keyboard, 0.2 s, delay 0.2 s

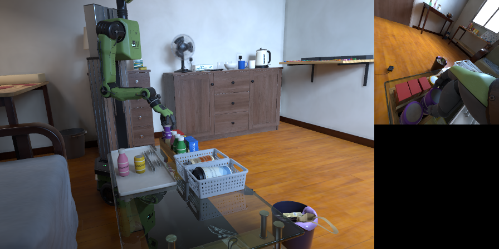R -123 352 1385, 4 100 8, 83 1 -55, 40, tips 15 18 125, 24 73 126, 6 74 125, -10 43 56. Base. Camera 903, -1 24 97, 100 4 0

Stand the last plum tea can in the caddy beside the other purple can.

> f11 x15
